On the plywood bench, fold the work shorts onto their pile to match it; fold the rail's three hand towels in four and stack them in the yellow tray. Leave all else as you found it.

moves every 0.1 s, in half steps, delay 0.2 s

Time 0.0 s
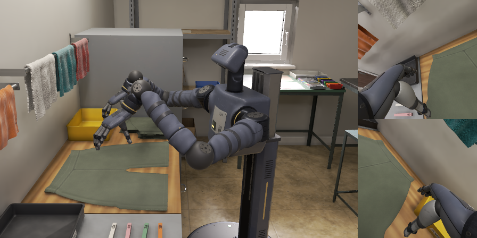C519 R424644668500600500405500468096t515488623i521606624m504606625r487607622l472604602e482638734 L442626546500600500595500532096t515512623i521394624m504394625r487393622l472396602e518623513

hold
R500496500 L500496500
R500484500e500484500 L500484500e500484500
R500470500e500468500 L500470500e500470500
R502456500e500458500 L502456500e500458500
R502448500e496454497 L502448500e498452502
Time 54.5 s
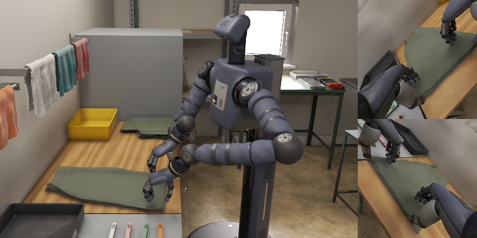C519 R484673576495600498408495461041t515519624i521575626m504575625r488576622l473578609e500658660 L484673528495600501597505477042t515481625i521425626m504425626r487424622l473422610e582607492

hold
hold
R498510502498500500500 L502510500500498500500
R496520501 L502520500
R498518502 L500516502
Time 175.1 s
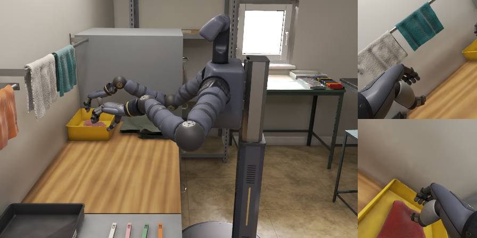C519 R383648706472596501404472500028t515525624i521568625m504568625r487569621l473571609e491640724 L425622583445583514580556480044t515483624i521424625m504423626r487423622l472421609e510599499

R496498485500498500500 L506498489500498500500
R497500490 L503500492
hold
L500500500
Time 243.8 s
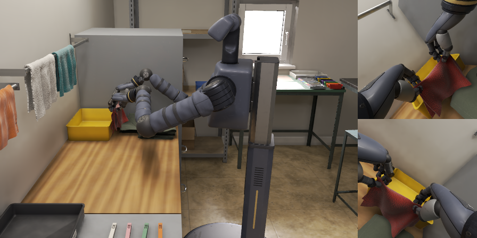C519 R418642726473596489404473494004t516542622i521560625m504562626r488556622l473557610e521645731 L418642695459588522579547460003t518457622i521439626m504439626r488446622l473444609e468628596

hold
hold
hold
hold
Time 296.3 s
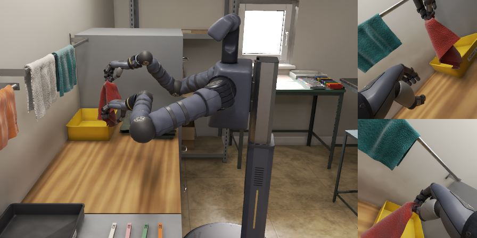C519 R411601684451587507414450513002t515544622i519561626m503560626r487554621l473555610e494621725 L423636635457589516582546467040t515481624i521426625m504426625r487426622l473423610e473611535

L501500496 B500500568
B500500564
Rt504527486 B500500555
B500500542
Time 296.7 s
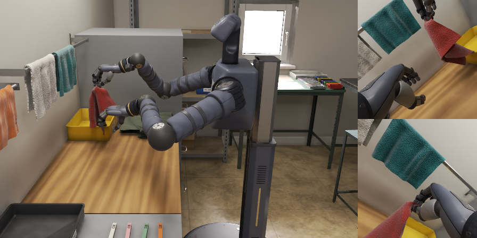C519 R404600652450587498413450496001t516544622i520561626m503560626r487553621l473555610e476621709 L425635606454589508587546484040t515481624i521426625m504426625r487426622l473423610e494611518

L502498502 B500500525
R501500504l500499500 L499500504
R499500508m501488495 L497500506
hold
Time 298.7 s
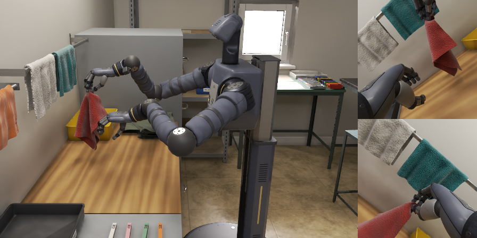C519 R402600635451587493414450487001t519543623i526559626m504560626r487552621l473554610e470621701 L428635591454589503588546493040t515481624i521426625m504426625r487426622l473423610e503611512

R495510503500488500500 L506492469500504498500
R493520505500482498500 L509486449500508498500
R491526505500478498500 L511484439500510498500
R492530503501474496500 L511486433500510498500
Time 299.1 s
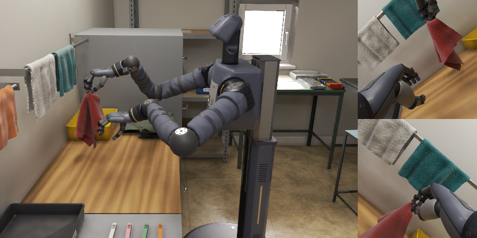C519 R402602635451587490415450482001t519543623i526559626m504560626r487552621l473554610e472622704 L429634587455589504589546491040t515481624i521426625m504426625r487426622l473423610e508609507

R494532503501474496500 L511490433500510498500r500499500
R496534499500476498500 L511494435501510496500e565466457
R499540492500480498500 L511498435501510496500t500501500i500499500m500499500r500499500l500499500
R501542476502484498500 L509498433498508498500
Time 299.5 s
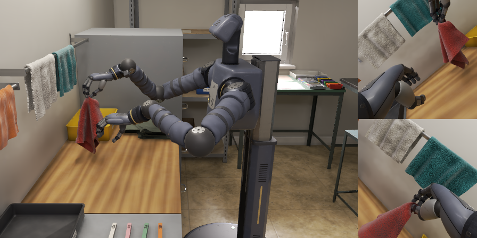C519 R400609636456588482418453467001t519543623i526559626m504559626r487552621l473554610e475625709 L431632573456590508588545484040t515481624i521426625m504426625r487425622l473423610e522603497

R506546458502486498500 L509500433498506498500t500502500i500498500m500498500r500498500l500498500
R508546445500486498500 L509500435501506496500
R506550440501486496500 L507500438501506496500t500502500m500498500
R508550441503488496500m501489495 L504500442498506498500
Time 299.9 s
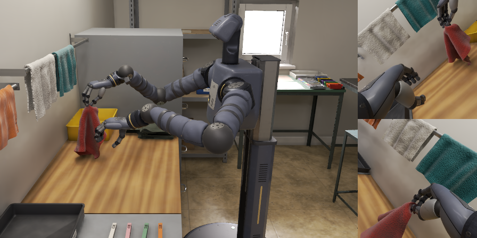C519 R401617631459589479422454458001t520543623i526559626m504559626r487552621l473554610e476628709 L433631561458590509588543479042t515481624i521424625m504425625r487424622l473422610e531599493

R510548445502490498500 L503500448498506498500i500499500r500499500l500499500
R511548451500492498500 L503500450499506496500t500501500
R510548455500492498500 L500500454500506498500t500501500i500499500m500499500r500498500l500498500
R514550456500494498500 L500498458500506498500t500501500
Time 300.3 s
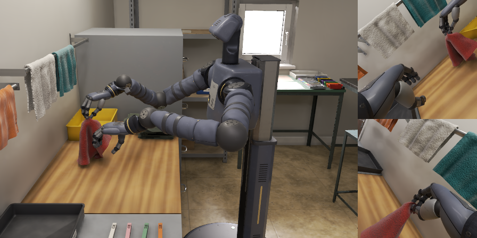C519 R403629617464590476425457450001t520543623i526559626m504558626r487552621l473554610e477633701 L435632547461591511588540475045t515483624i521423625m504423625r487423622l473421610e542595490

R514550456500494498500 L500498458500506498500t500502500i500499500m500499500
R517550454502494498500 L500500460498508498500m500499500
R516548456502494500500 L501500462498508498500i500498500m500499500r500499500l500499500
R519546454500494498500m500489495l499499500 L501500466498508498500m500499500
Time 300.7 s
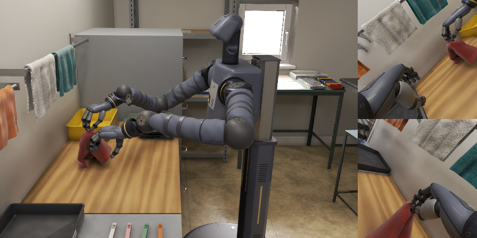C519 R406639607466591475427458446001t520543623i526559626m504558626r487552621l473554610e478638695 L435631538463592513587539471048t515485624i521422625m504422625r487421622l473419610e545593489

R517544454500494498500 L501500468498506498500t500501500m500498500r500498500l500498500
R517544452502496498500e506512471 L498502469498506498500m500499500
R519546450e507512467 L498504469498508498500t500502500i500499500m500499500
R519542450500498498500 L498506471498508498500m500499500
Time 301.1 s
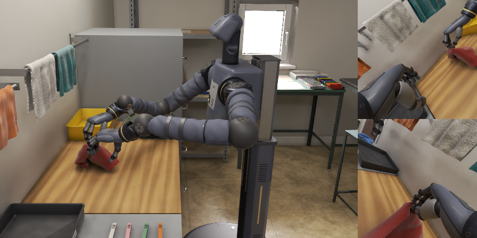C519 R409649597469591475429460442000t520543623i526559626m503558626r487552621l472553610e480641689 L435631530465593514586537466050t515486624i521421625m504420625r487420622l473417610e547593489

R521540450500496498500 L498508473498508498500i500498500r500499500l500499500
R521538448502496498500 L495508477498508498500m500499500
R522538446502498498500 L495508477500508498500t501502500i500498500m500498500r500498500l500498500
R522536446502498498500 L495508479501508496500
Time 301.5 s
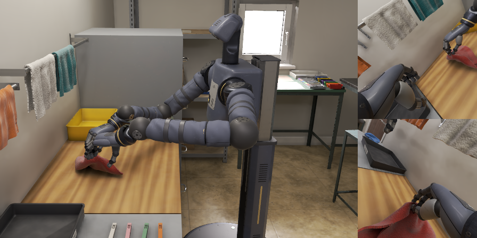C519 R414658586470592475430461440000t520543623i526559626m503557626r487552621l472553610e482644681 L434633524468593515585536460053t514487624i521419625m504419625r487419622l473416610e546593489

R522532445502498498500 L495506481499508496500i500498500m500498500
R522528445500498498500 L494506483498508498500t500501500
R522528443500496498500e500492460 L494508483498508498500t500502500m500499500r500498500l500499500
R524528443502496498500t500529484e487478466 L492508485498508498500m500499500
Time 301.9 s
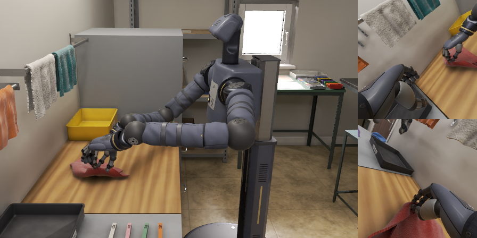C519 R418666574472593476430463439000t520543623i526559626m503557626r487552621l472553610e485645670 L433634520471594516583533455057t515489624i521417625m504417625r487417622l472415610e544595489

R522524445502498498500e480468467 L492506487498510498500i500499500m500499500
R519518452500498498500e484470471 L493506491498508498500
R513512465500498498500e487476478 L495504493
R506504483e492486487 L498500500500502500500
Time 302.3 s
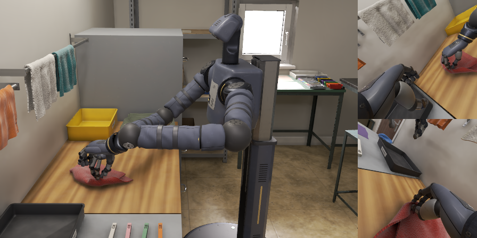C519 R423672562474594477431465437000t520543623i526559626m503557626r487552621l472553610e482640664 L432636517474595517580532449059t515490624i522416625m504416625r487415622l472414610e541596490

Rr500499500
hold
L500500500
hold
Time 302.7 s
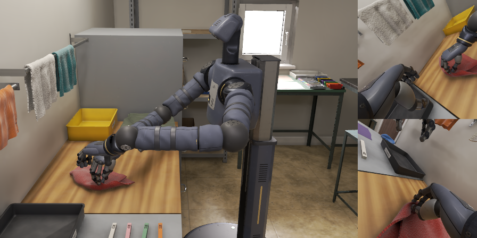C519 R424673559475594477431466436000t520543623i526559626m503557626r487551621l472553610e481638662 L431636516474595517579531448060t515490624i522416625m504416625r487415622l472414610e540596490

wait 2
R500502500t499526487i494481493m501491496r500501500
R500502498t497512495i495489496m501496498r500504500l500504500e492492501
R501504496t496497500i497497499m501500499r500507500l500505500e490486501 Le498492500
Rt496491501i499501499m501503499r500508500l500508500e490486501
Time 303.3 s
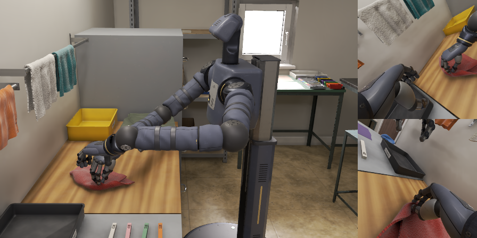C519 R424673559475594477431466436001t519543623i522559626m503557626r487552621l472554610e480638662 L431636516474595517580531448060t515490624i522416625m504416625r487415622l472414610e540596490

R500502498t495488501i499503499m500505499r500508500
Rt496490501m500505500r500505500l500506500e492490501
R500502498t499492501i499506500m500506501r500506500l500506500
Rt500497500i500504500e490488501
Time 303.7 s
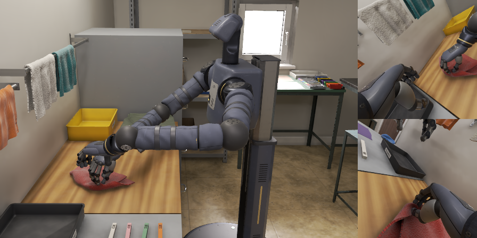C519 R424673558475594477431466436015t514532624i521561625m504562625r487562621l472562610e479635662 L431636516474595517580531448060t515490624i522416625m504416625r487415622l472414610e540595490

Rt501499500i500502500m500502500
R500500500t501497500i500503500m500503500r500504500l500504500
Rr500503500e496494499
hold
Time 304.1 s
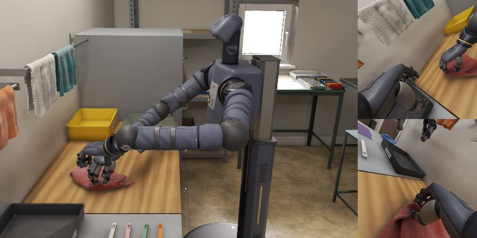C519 R424674558475594477431466436022t515528624i521565625m504566625r487566621l472567610e477634662 L431636516474595517580531448060t515490624i522416625m504416625r487415622l472414610e540595490

hold
R500498502t500496500i500503500m500503500r500503500l500503500
R502490502t500495500e491486505
R504474503t500494500i500504500m500504500r500504500l500504500e481472507
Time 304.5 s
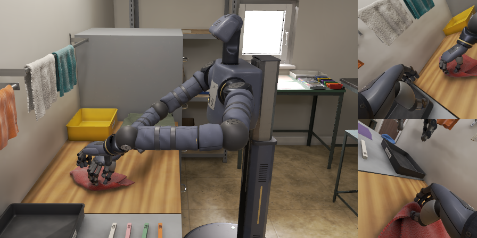C519 R424674558475594477431466436027t515526624i521568625m504568625r487569621l472570610e477633662 L431636516474595517580531448060t515490624i522416625m504416625r487415622l472414610e540595490

R505440505t500497500e466446515
R507414509i500502500m500502500r500502500l500503500e458430522
R503414525502496498500
R498434542505494495500t500499500i500501500m500501500r500501500
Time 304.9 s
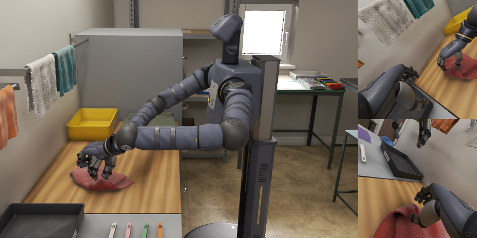C519 R425662559474594476431465436036t515521624i521572625m504572625r487573621l472574610e471623666 L431637516474595517580531448060t515490624i522416625m504416625r487415622l472414610e540595490

R491444565507492493500m500501500
R490450583507492495500i500501500m500501500r500501500l500501500
R486456597505492495500m500501500e485462593
R485466603505492495500t500499500i500501500m500501500r500501500e492462598
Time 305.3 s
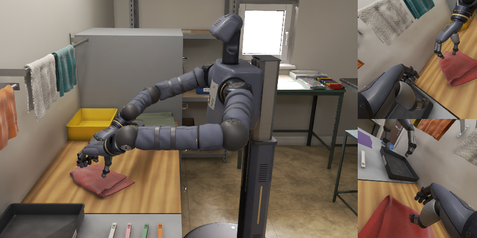C519 R424651569478595479433470432038t515520624i521573625m504573625r487574621l472576610e466616674 L431636516474595518579531448060t515490624i522416625m504416625r487415622l472414610e540595490

R485476603505492493500
R486486597507494493500
R483494591507494495500
R480498588507492495500
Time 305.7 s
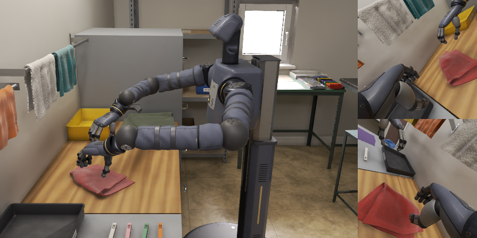C519 R421644593484597482436476427039t515520624i521574625m504574625r487575621l472576610e465608698 L431636516474595517579531448060t515490624i522416625m504416625r487415622l472414610e540595490

R478502588505492495500
R475502589505492495500e518480561
R475506589507492495500
R474508587507492495500
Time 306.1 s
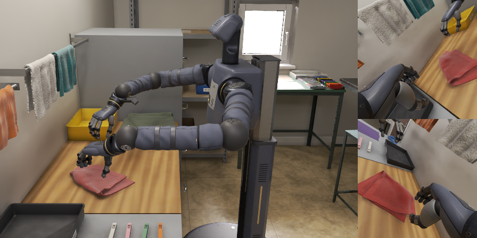C519 R417644612488598485439481423039t515520624i521574625m504574625r487575621l472576610e469605712 L431636516474595517580531448060t515490624i522416625m504416625r487415622l472414610e540595490

R478510572505494495500
R483508552505496497500
R490506527
hold
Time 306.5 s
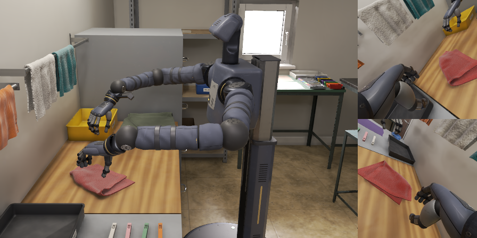C519 R412646628492599488443486419039t515520624i521574625m504574625r487575621l472576610e472603721 L431636516474595517580531448060t515490624i522416625m504416625r487415622l472414610e540595490

hold
hold
hold
R499500504 L497500504 B500500501
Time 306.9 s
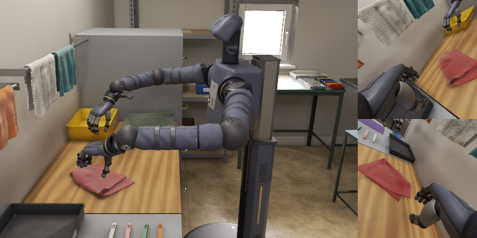C519 R412646629492599489443486419039t515520624i521574625m504574625r487575621l472576610e473603721 L431636516474595517580531448060t515490624i522416625m504416625r487415622l472414610e540595490

R501500506 L495500505498502500500 B500500503
R501500508500502500500 L495500507 B500500507
R501498508 L495500507500502500500 B500500510
R501498510500502500500 L493500509 B500500512
R500500516500504500500 L488500514500502500500 B500500514
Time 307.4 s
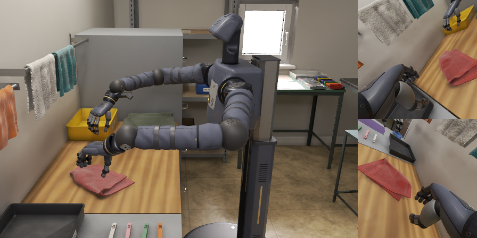C519 R412647628492599489443486419039t515520624i521574625m504574625r487575621l472576610e472603721 L432636516474595517580531448060t515490624i522416625m504416625r487415622l472414610e541595490

R501500524500504500500 L483500522500504500500 B500500516
R500500530500504500500 L478500527500506500500 B500500518
R499500534500506500500 L476498529500506500500 B500500520
R501500536500508500500 L473498533500508500500 B500500521
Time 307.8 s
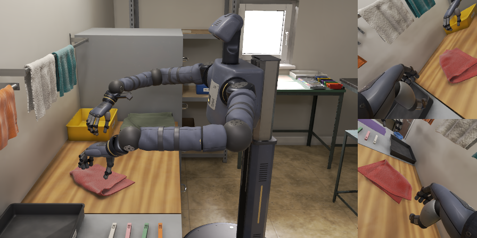C519 R412646626492599489445486418039t515520624i521574625m504574625r487575621l472576610e469603720 L433637514474595516581531450060t515490624i522416625m504416625r487415622l472414610e543596490

R500500540500508500500 L471500534500508500500 B500500522
R500500546500508500500e518492533 L468500538500508500500 B500500523
R499500548500508500500e519490535 L466500542500508500500 B500500524
R501500549500508500500e521490537 L464498543500508500500 B500500524
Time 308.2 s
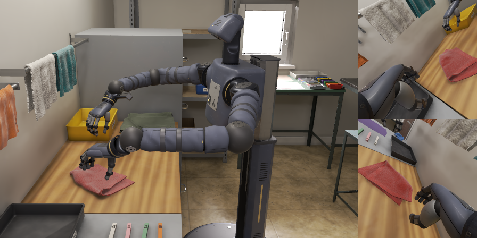C519 R412646624492599489445486417039t515520624i521574625m504574625r487575621l472576610e467603720 L435637512474595516581531450060t515490624i522416625m504416625r487415622l472414610e544597490

R501500551500510500500e523494538 L464498543500510500500 B500500524
R499500550500510500500 L463500545500510500500 B500500523
R499500550500510498500 L464500543500510502500 B500500522
R499500550500508498500 L464500543500508502500e458498514 B500500521
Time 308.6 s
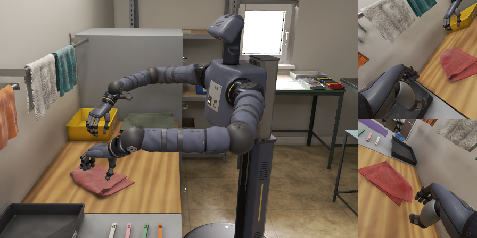C519 R412646623492599489446486417039t515520624i521574625m504574625r487575621l472576610e465601720 L435636511474595516581531450060t515490624i522416625m504416625r487415622l472414610e545598491

R501500549500508500500 L464500541500508500500 B500500521
R502500547500508500500 L466498540500508500500 B500500519
R500500544500508500500 L470500538500508500500 B500500517
R498500540500508500500 L471500536500508500500 B500500515
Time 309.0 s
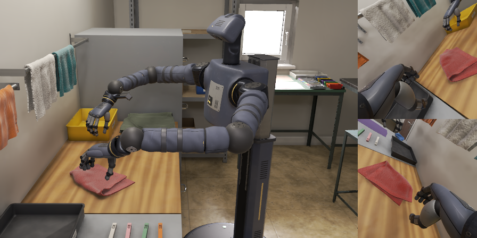C519 R412646624492599488445486417039t515520624i521574625m504574625r487575621l472576610e464600722 L434636512474595516581531450060t515490624i522416625m504416625r487415622l472414610e544598493

R499500536500508500500 L473500533500506500500 B500500513
R501500533500506500500 L476500529500506500500 B500500510
R500500528500504500500 L478500525500506500500 B500500507
R501500524500504500500 L483500520 B500500505
